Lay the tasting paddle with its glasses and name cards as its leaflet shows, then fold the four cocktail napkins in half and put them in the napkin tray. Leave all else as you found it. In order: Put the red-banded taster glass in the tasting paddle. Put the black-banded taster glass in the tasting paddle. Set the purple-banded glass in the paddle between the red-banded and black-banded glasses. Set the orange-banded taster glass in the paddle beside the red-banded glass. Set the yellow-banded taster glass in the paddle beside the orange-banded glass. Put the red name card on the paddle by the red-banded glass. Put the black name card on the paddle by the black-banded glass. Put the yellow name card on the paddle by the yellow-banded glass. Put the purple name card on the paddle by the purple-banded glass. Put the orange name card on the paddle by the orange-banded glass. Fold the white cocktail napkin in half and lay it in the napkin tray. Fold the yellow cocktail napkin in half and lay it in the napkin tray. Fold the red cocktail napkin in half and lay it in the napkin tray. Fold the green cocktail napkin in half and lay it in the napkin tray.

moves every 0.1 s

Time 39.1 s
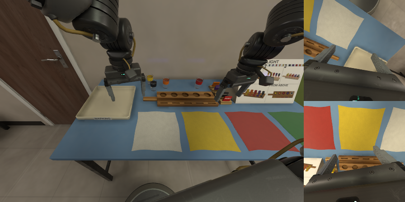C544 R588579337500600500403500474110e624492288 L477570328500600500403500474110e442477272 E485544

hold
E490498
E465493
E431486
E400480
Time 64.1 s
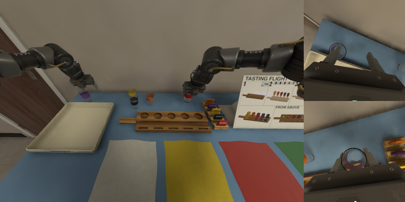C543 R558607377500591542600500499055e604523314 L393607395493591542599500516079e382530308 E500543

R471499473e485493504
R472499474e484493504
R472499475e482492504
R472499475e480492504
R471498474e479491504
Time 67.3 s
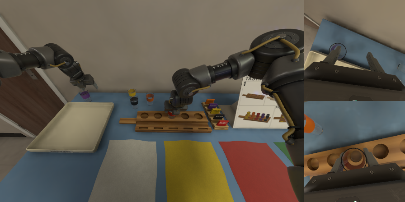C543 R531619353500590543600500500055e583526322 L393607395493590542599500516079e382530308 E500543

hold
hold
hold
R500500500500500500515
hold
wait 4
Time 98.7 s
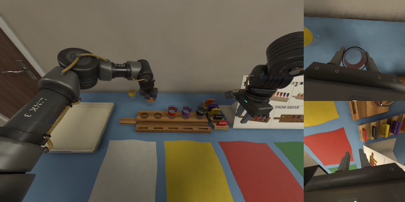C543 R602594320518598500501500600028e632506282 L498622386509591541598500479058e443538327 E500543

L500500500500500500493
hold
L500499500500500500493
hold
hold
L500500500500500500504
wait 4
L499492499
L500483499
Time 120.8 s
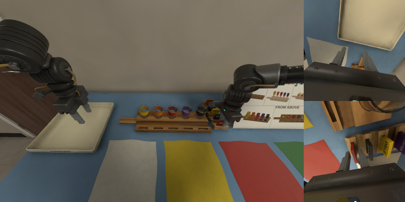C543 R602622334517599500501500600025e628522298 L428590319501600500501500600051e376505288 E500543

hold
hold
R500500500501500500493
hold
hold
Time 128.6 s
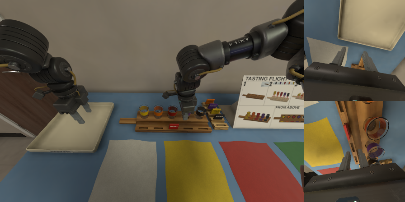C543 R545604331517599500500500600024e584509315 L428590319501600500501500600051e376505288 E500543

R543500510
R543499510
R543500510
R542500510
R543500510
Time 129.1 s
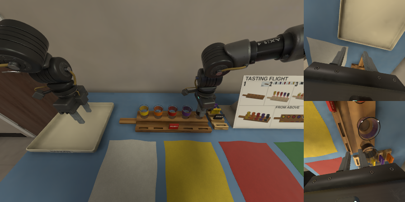C543 R567604337517599500500500600024e602509309 L428590319501600500501500600051e376505288 E500543

R543499510
R542499510e526502486
R543500510e524502486
R542500511e523503487
R542500511e521505488
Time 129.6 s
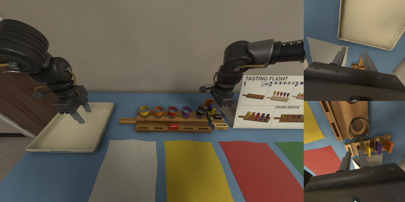C543 R589604342517599500500500600024e615512302 L428590319501600500501500600051e376506288 E500543

R540502510e519506489
R529510506e514509494
R517517504e508510500
R507520502
R502517501
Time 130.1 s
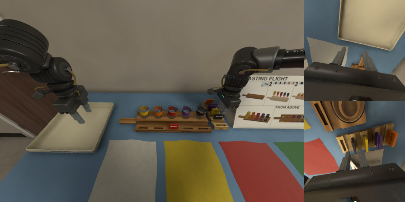C543 R601611345517598500500500600024e622516301 L428590319501600500501500600051e376505288 E500543

R500510500
hold
R499500499
hold
hold
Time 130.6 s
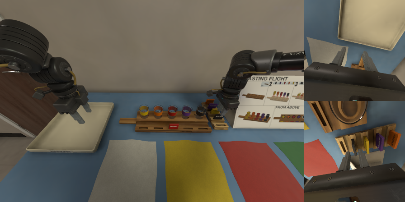C543 R600612345517598500501500600024e622518301 L428590319501600500501500600051e376505288 E500543

R501509500
R503518500
R504524500
R503522500
R502513500
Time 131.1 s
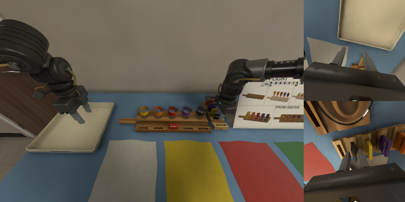C543 R602622345517598500501500600024e622523303 L428590319501600500501500600051e376505288 E500543

hold
hold
hold
R500500500
R500501500500501500493
hold
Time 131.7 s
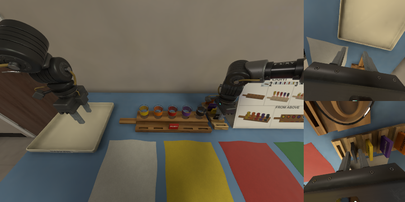C543 R602622345517598500501500600024e623524303 L428590319501600500501500600051e376505288 E500543

hold
hold
hold
hold
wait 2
R500499500500499500493
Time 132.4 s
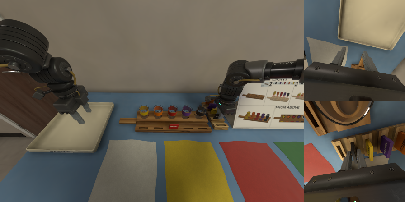C543 R602622345517598500501500600017e623524303 L428590319501600500501500600051e376505288 E500543

hold
R500500500500500500497
hold
R500500500500500500497
hold
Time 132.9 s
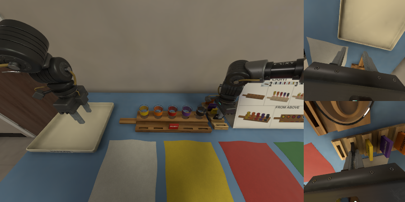C543 R602622345517598500501500600007e623524303 L428590319501600500501500600051e376505288 E500543

hold
hold
R500491500
R500482499
R498474496
R495473491
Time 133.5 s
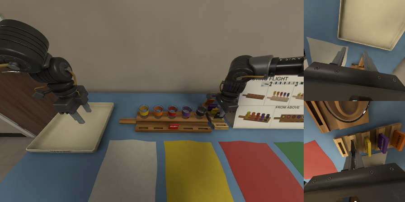C543 R602617345517598500501500600007e623520301 L428590319501600500501500600051e376505288 E500543

R491480481
R486490472
R481496469e503492493
R477499472e496492499
R470500480e488493507
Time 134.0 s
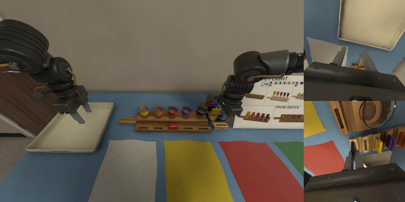C543 R594610332518598500501499600007e624515298 L428590319500600500501500600051e376505288 E500543

R464500489e479494514
R461500494e474494517
R462501495e474496517
R471507496e479502516
R482513498500501501500e486507513
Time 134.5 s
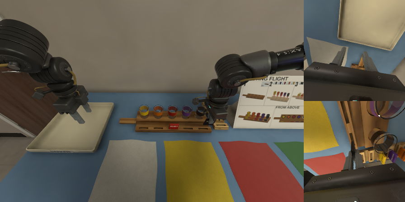C543 R576611328518598500501500600007e612513306 L428590319501600500501500600051e376505288 E500543

R493516499
R498516499
R500510500
hold
hold
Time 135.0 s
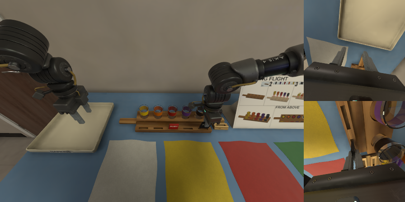C543 R574617327517599500502500600007e610517309 L428590319501600500501500600051e376505288 E500543

hold
hold
hold
R500501500500499500500
R500503500
R500504500
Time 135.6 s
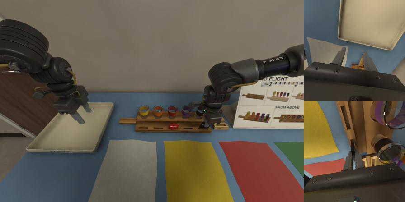C543 R574617328517599500501500600007e610517309 L428590319501600500501500600051e376505288 E500543

R500505500
R500505500
R500505500
R500504500
R500504500
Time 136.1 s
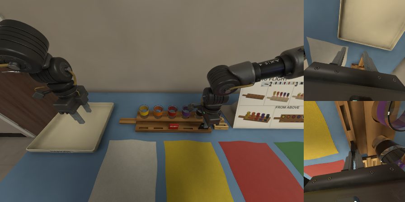C543 R574620328517599500501500600007e610519310 L428590319501600500501500600051e376505288 E500543

R500504500
R500504500
R500504499
R500505499
R500504500
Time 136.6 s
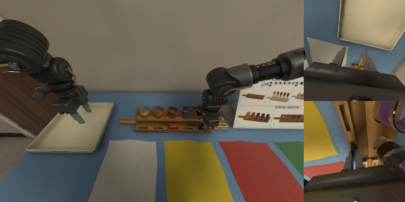C543 R574622328517599500501500600007e610521311 L428590319501600500501500600051e376505288 E500543

R500500500
hold
hold
hold
hold
hold
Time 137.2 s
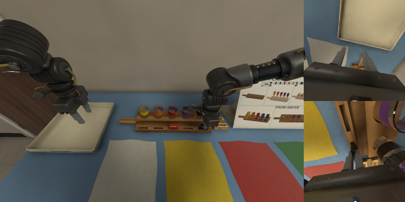C543 R574622328517599500501500600007e610521311 L428590319501600500501500600051e376505288 E500543

R500500500500500500517
hold
hold
hold
hold
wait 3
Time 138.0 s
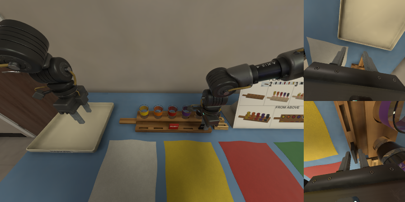C543 R574622328517599500501500600024e610521311 L428590319501600500501500600051e376505288 E500543

R500489500
R499477500500500499500
R498465500
R499461502
R508468510
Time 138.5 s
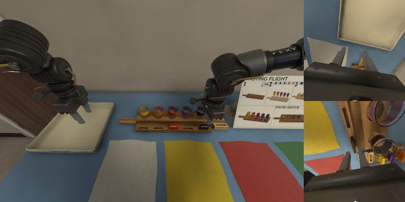C543 R573608329518598500500499600024e610512307 L428590319501600500501500600051e376506289 E500543

R518479519
R527491528
R531498532e506502497
R533500534
R533499534
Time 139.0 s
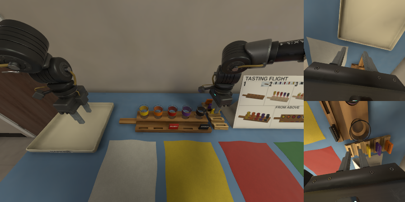C543 R588604344517598500501500600024e614511303 L428590319501600500501500600051e376505288 E500543

R534500534
R532502532500500499500
R524509525
R515517516
R507520507
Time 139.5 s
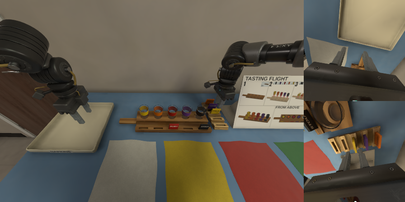C543 R600608356518598499501501600024e614516306 L428590319501600500501500600051e376505288 E500543

R502519502
R500512500
hold
hold
hold
R501509500
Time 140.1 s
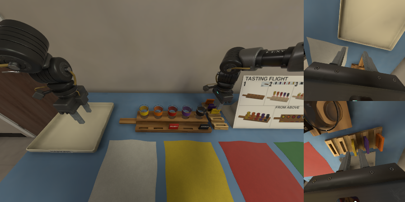C543 R600612356518598500501500600024e615519307 L428590319501600500501500600051e376505288 E500543

R502518500500500501500
R503523500
R503521500501500501500
R502514499
hold
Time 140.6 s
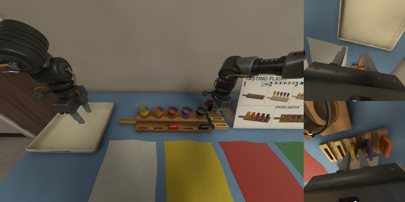C543 R602622356517599500501500600024e616525309 L428590319501600500501500600051e376505288 E500543

hold
hold
hold
R500500500500500500493
hold
hold
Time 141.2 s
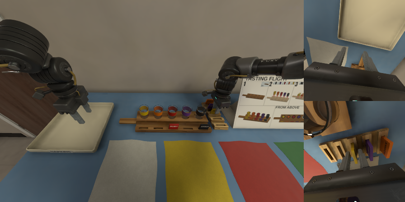C543 R602622356517599500501500600024e617525309 L428590319501600500501500600051e376505288 E500543

R500500500500500500493
hold
R500500500500500500496
hold
R500499500500500500497
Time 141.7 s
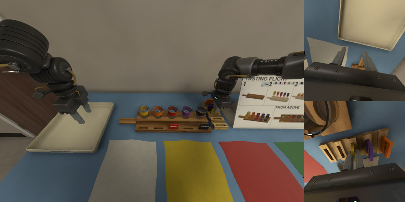C543 R602622356517599500501500600008e616525309 L428590319501600500501500600051e376505288 E500543

hold
hold
hold
hold
R500491500
R500480500
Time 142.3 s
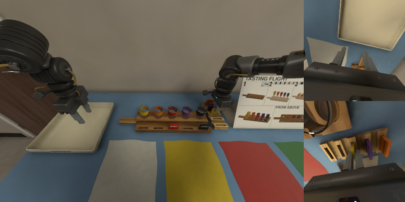C543 R602621356517599500501500600007e616524308 L428590319501600500501500600051e376505288 E500543

R499468499
R499462497499500499500
R496468487
R493478476
R491488466
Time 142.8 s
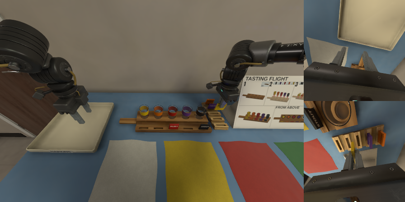C543 R600605349518598500501500600007e618515303 L428590319501600500501500600051e376505288 E500543

R489493461
R486495460
R482496463
R473498472e495490498
R465499482e480483506
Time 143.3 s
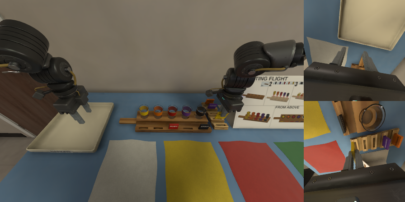C543 R589602332518598500501500600007e622511297 L428590319500600500501500600051e376506289 E500543

R459500487e471483512
R457500490e471489514
R457500492e470494516
R457500494e468495516
R457500497e466496516
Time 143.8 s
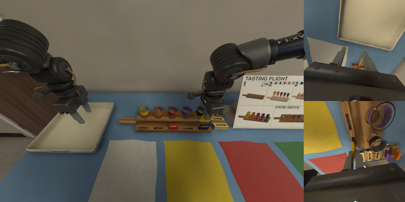C543 R567602328518598500501500600007e606505305 L428590319500600500501500600051e376505288 E500543

R457500500e465497515
R456500501e464498515
R456500500e463499513
R456500500e462499511
R457500500
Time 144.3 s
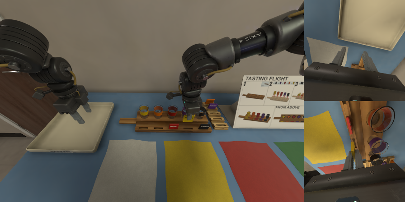C543 R544602328518598499501501600007e586504312 L428590319500600500501500600051e376505288 E500543

R456500501
R456501500
R456500501
R457500501
R457500500
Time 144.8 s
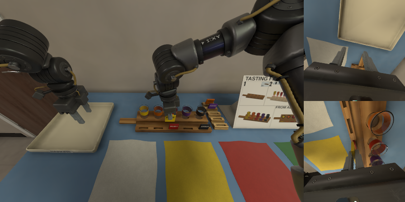C543 R522603328518598499501501600007e565506315 L428590319501600500501500600051e376505288 E500543

R457500500
R456500500
R456500500e459502494
R456500500
R458501501
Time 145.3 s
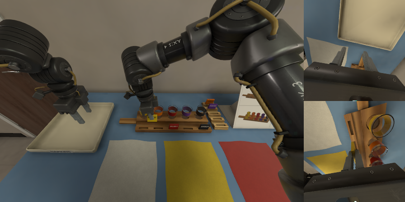C543 R499603328518598499501501600007e544508313 L428590319501600500501500600051e376505288 E500543

R464508501
R474516500
R486524500
R496529500
R500526500
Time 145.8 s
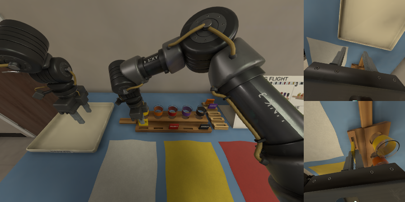C543 R489613328518598499501501600007e531516313 L428590319501600500501500600051e376505288 E500543

R501519500e501517508
R500511500
hold
hold
R501499500
hold
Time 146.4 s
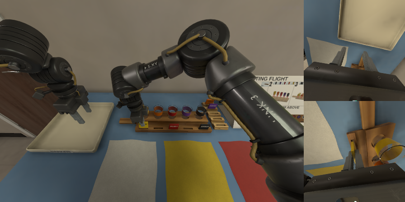C543 R489617328518598499501501600007e531521315 L428590319501600500501500600051e376505288 E500543

hold
hold
R500501500
R499502500501500500500
R499504500
R500505500
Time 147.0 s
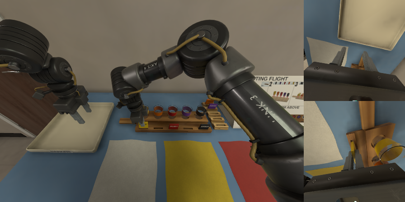C543 R489618328518598500501500600007e531521315 L428590319501600500501500600051e376505288 E500543

R500505500500500501500
R500505500
R500505500
R500505500
R500505500
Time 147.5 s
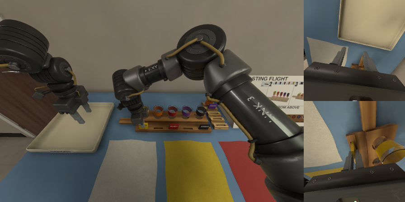C543 R489621329517599500501500600007e531523316 L428590319501600500501500600051e376505288 E500543

R500505500
R500505500
R500504499
R500500500
hold
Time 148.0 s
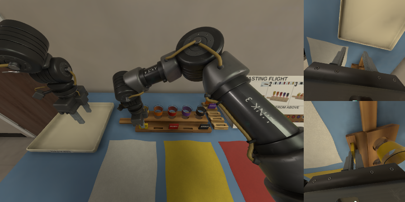C543 R489622329517599500501499600007e531524317 L428590319501600500501500600051e376506289 E500543

hold
hold
hold
hold
R501500499500500500517
hold
